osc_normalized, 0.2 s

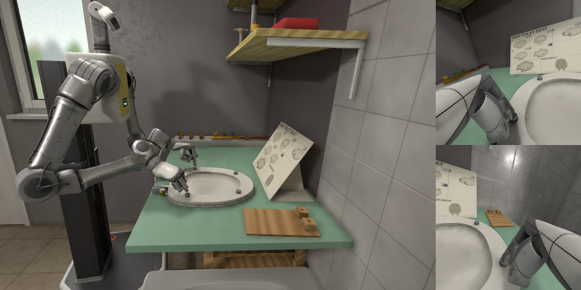R 375 -305 843, 47 6 -88, 56 -79 24, 0, tips 22 47 87, 19 49 134, 7 47 81, -10 44 72. L 439 -34 842, 39 -27 -88, -86 -46 -24, 0, tips 22 -48 87, 19 -51 134, 7 -47 81, -11 -43 71. Base. Camera 329 -1107 1281, 20 93 -30, 98 -21 2

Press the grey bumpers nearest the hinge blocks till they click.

[0.002, -0.003, -0.006, 0.000, 0.000, 0.000, 1.00, 0.000, 0.000, 0.000, 0.000, 0.000, 0.000, 0.000, 0.000, 0.000, 0.000, 0.000, 0.000, -0.002, 0.000, -0.005, 0.000, 0.000, 0.000, 1.00, 0.000, 0.000, 0.000, 0.000, 0.000, 0.000, 0.000, 0.000, 0.000, 0.000, 0.000, 0.000, 0.000, 0.000, 0.000]
